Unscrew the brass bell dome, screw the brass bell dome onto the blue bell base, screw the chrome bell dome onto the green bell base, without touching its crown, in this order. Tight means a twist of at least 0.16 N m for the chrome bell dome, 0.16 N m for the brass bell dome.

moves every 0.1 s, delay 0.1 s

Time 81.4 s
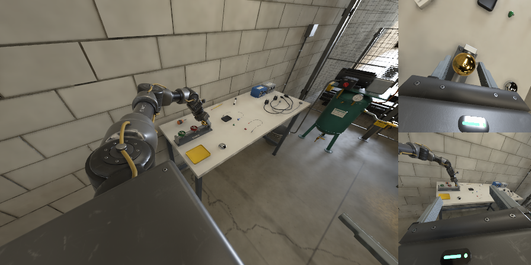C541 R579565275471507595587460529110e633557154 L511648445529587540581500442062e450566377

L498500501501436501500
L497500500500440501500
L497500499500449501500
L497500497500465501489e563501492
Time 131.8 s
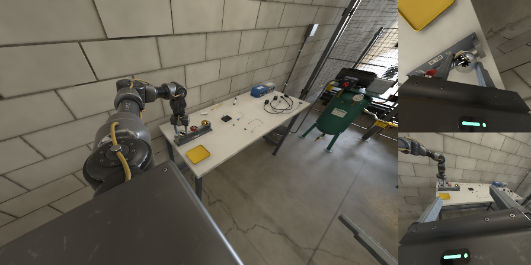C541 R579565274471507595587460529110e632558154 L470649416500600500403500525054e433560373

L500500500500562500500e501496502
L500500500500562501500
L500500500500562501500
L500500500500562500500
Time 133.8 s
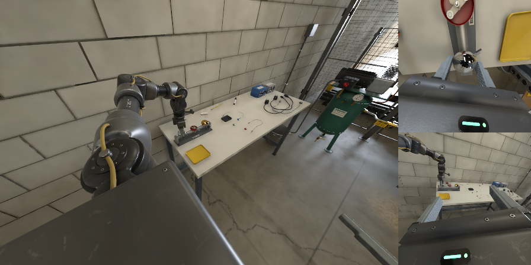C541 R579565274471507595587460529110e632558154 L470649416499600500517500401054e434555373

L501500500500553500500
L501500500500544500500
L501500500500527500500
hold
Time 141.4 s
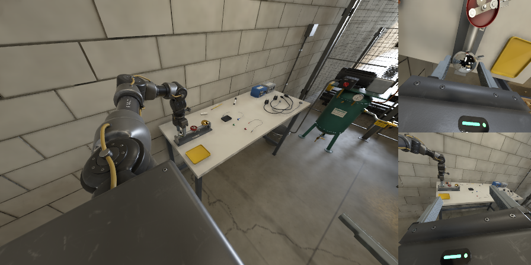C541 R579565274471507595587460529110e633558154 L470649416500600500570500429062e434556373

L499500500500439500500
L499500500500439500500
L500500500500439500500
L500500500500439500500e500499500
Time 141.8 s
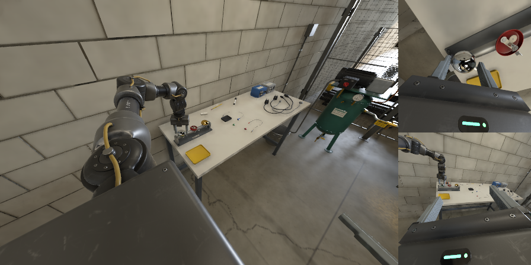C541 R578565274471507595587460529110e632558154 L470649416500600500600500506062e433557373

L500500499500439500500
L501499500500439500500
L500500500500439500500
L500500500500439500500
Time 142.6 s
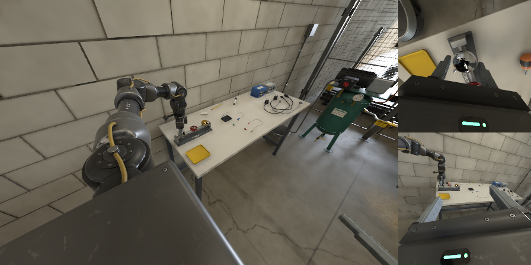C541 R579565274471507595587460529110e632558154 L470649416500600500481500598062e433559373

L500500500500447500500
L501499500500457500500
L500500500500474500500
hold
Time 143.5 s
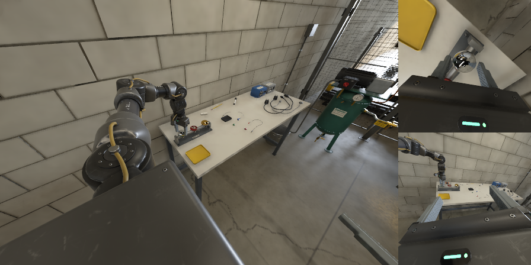C541 R579565274471507595587460529110e632558154 L470649416500600500414500552062e433559373

L500500499500532500500
L500500499500546500500
L500500499500555500500
L500500499500559500500
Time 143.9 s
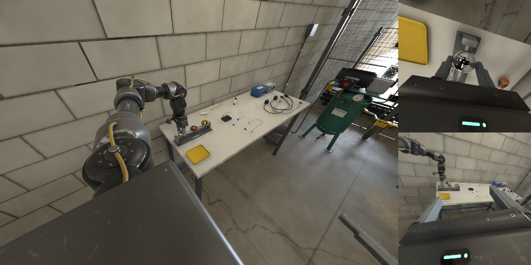C541 R579565274471507595587460529110e632558154 L470649416500600500448500585054e433559373

L500500500500559500492e501496502
L500500500500555500500
L500500500500549501500
L500500500500540501500
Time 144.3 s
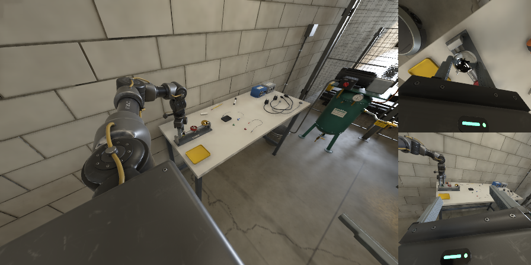C541 R579565274471507595587460529110e632558154 L470649416500600500524500597054e433558373

L500500500500532500500
L500500500500528500500
L500500500500527500500
L500500500500527500500
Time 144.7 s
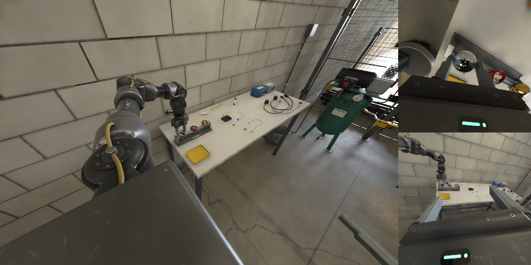C541 R579565274471507595587460529110e632558154 L470649416500600500564500577054e433558373

L500500500500527500500
L500500500500527500500
L500500500500528500500
L500500500500528500500
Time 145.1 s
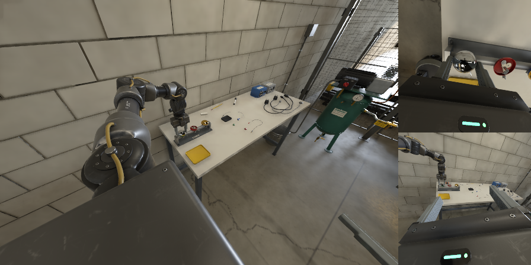C541 R579565274471507595587460529110e632558154 L470649416500600500588500547054e433558373

Re501500500 L500500500500526500500e502496501
L500500500500520500500
L500500500500492500500
hold
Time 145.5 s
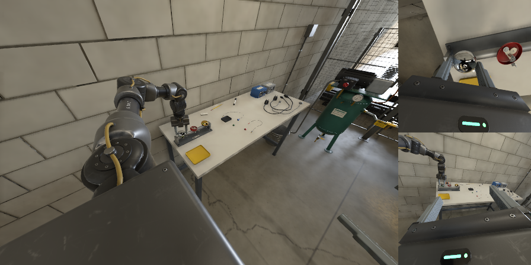C541 R579566274471507595587460529110e632558154 L470650416500600500598500520054e433558373

hold
hold
hold
L500500500500505500490
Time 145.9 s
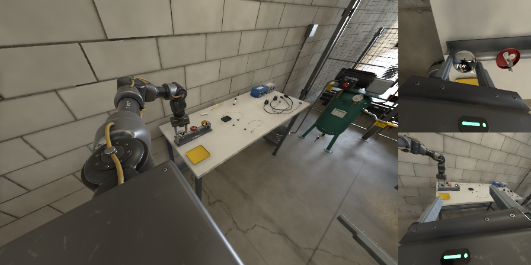C541 R579566274471507595587460529110e632559154 L470650416500600500595500532054e433558373

L499500500500511500500
L499500500500515500500
L499500500500516500500
L500500500500514500500
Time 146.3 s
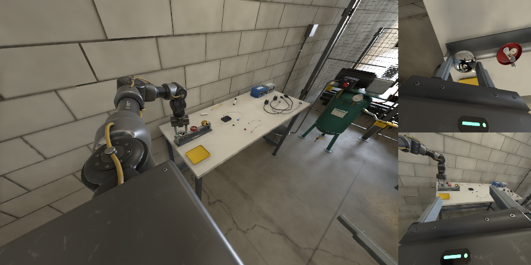C541 R578566274471507595587460529110e632559154 L470650416500600500598500518054e433558373

L500500500500513500500
L500500500500511500500
L500500500500510500500
hold
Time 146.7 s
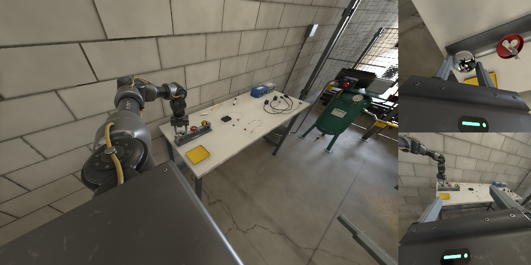C541 R578566274471507595587460529110e632559154 L470650416500600500600500502054e433558373

hold
L499500500500502500500
hold
hold
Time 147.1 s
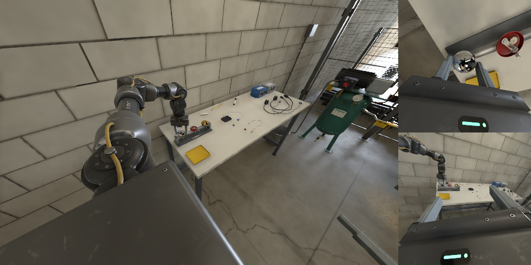C541 R578566274471507595587460529110e632559154 L470650416500600500600500499054e433558373

hold
L500500500500501500520
hold
hold
L500500500
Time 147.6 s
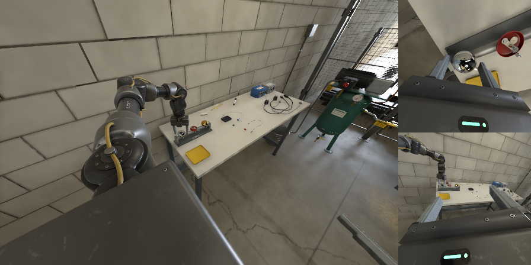C541 R579566274471507595587460529110e632559154 L470650416500600500600500498073e434558373

hold
hold
L500493499501501500516
L500481498502502500500
L500467494506508499500
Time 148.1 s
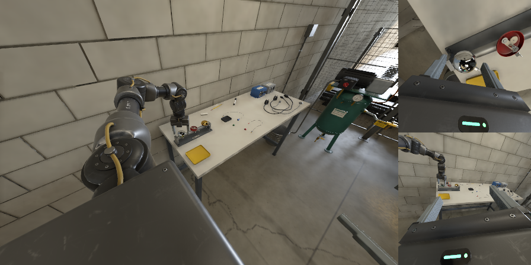C541 R578566274471507595587460529110e632559154 L470649416500600500600500497087e433558373

L499456488512517499500
L499451480518523497500
L500453472524525494500
L500462469525521492500
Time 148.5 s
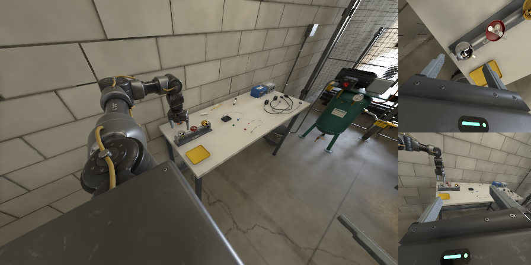C541 R578566274471507595587460529110e632559154 L470633411504599515597500478090e419556367

L500473471521514492500
L500484478515508493500e467506471
L501491486510505495500e479501479
L501496492505503497500e489499488
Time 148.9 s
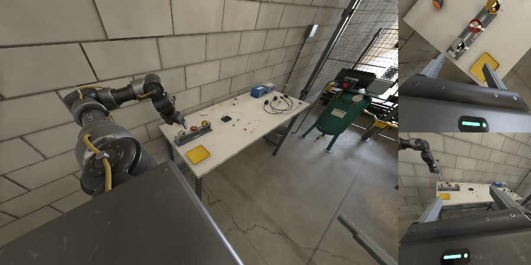C541 R579566275471507595587460529110e633558154 L470621400520589541590500457090e400560353

L501497497502501498500
hold
L500500500
hold
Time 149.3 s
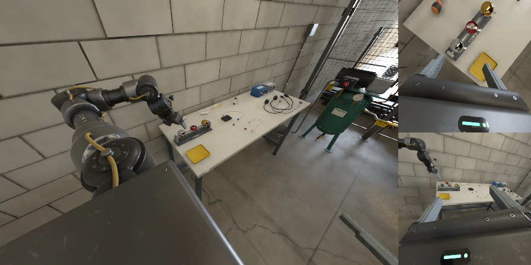C541 R579565274471507595587460529110e632557154 L470618398523586545589500455090e397559350

hold
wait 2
L500501500
hold
hold
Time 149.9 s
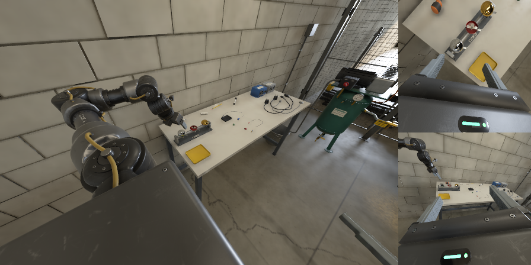C541 R578565274471507595587460529110e632557154 L470619398523587544589499455090e397559350

hold
hold
hold
hold
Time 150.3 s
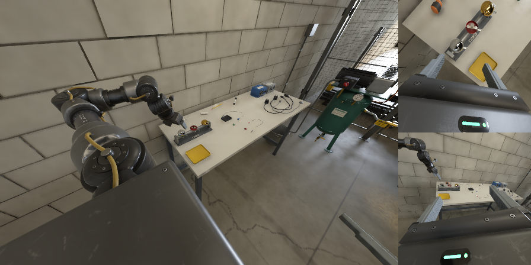C541 R579565274471507595587460529110e632557154 L470619398523587544589499455090e397559350

hold
hold
hold
hold
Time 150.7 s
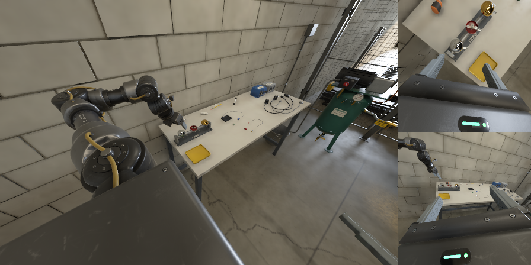C541 R579565274471507595587460529110e632557154 L470619398523587544589499455090e397559349

done
